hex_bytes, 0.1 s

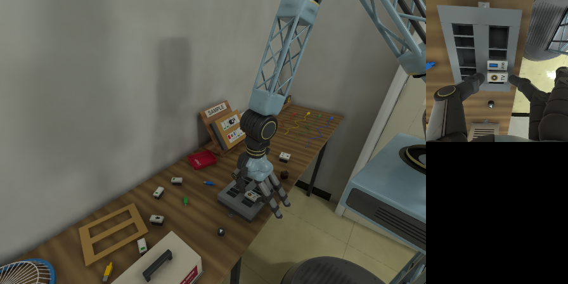R 128 550 532, 0 100 0, 75 0 -66, 51, tips 0 -38 176, 30 120 161, 0 36 178, -30 120 161. Camera 1431, -1 53 85, 100 2 0

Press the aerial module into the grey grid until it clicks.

7FC7FC7C6800800800BAF800800800800800800800800800800800800
